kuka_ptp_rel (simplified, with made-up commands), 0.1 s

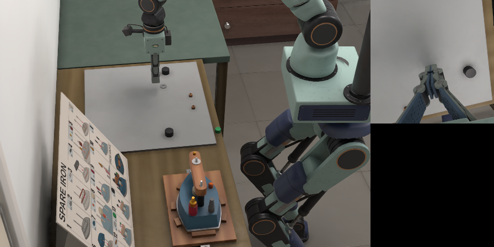R joints -3 36 -19 107 17 39 -31, 496 -97 837, 0 -1 -100, 10 -99 1, 0. Torso joints 320. Base. Camera 419 1419 1988, -1 -75 -66, -100 1 1

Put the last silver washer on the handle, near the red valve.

PTP_REL {A1 0.23, A2 0.19, A3 0.01, A4 -0.19, A5 0.05, A6 0.02, A7 -0.22}
GRIP(0.2)
